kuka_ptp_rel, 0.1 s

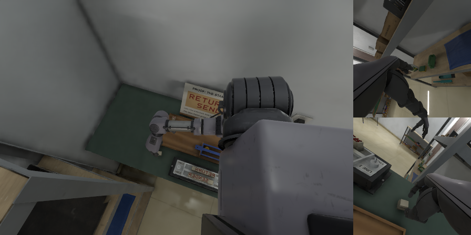R joints -13 14 92 55 -72 -84, 298 -247 835, 0 5 -100, 28 96 5, 16, tips 15 25 124, 22 68 125, 5 44 74, -11 40 66, -27 38 59. L joints -34 4 123 146 57 -149, 276 281 933, -1 34 -94, -92 -37 -12, 96, tips 15 12 123, 26 -105 124, 5 -106 125, -16 -106 122, -40 -102 103. Torso joints 661. Base. Head -83 66. Camera 167 -59 1751, 5 -40 -91, -99 -12 0

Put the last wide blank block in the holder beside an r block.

R: PTP_REL {A1 0.27, A2 -0.51, A3 -0.87, A4 -0.31, A5 0.29, A6 -0.58}
R: GRIP(15.7)
